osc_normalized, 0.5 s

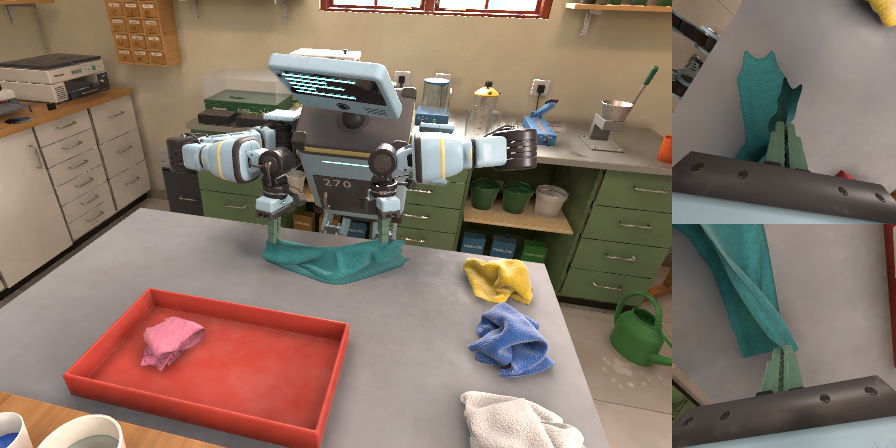R 463 -147 882, 16 -4 -99, 97 -19 16, 3. L 419 143 903, 13 10 -99, 88 46 16, 2. Base. Camera 1344 219 1476, -84 -19 -50, -23 97 2

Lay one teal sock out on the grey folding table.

[-0.200, 0.015, -0.242, -0.024, -0.172, -0.072, 0.95, -0.280, 0.003, -0.310, 0.096, -0.185, 0.190, 0.99, 0.000, 0.000, 0.000]
